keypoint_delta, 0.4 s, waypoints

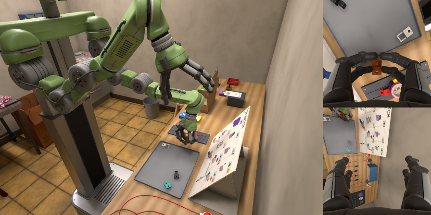R 65 262 498, 42 90 -9, 84 -42 -35, 126, tips 18 -74 147, 18 74 147, -18 74 147, -18 -74 147. L 86 696 742, -21 97 -15, -60 0 80, 2, tips 18 12 128, 18 -7 127, -18 -17 131, -18 17 131. Base. Camera 748, -3 53 85, 100 5 0

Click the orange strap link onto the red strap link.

R500500500500500500500500500 L521500526524501467531501490t500500500i500500500m500509496r500491496 B500500500
